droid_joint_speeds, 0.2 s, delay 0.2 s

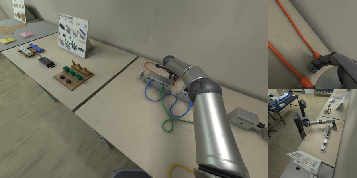R joints 103 16 37 41 -79 -66 73, 664 -270 865, -17 -5 -98, 61 -79 -7, 41, tips 13 12 104, 20 66 105, 6 66 105, -8 34 56. Torso joints 714. Base. Head 0 49. Camera 129 -1 1384, 66 0 -75, 0 -100 0

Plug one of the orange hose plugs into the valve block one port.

[-0.11, -0.05, 0.03, -0.26, 0.05, -0.01, -0.16, 0.67, 0.005, 0.047, -0.010, 0.000, -0.012, 0.000, -0.005, -0.012, -0.005, 0.000, 0.000, -0.010, 0.000, 0.000, 0.000, 0.00, 0.00, 0.00]
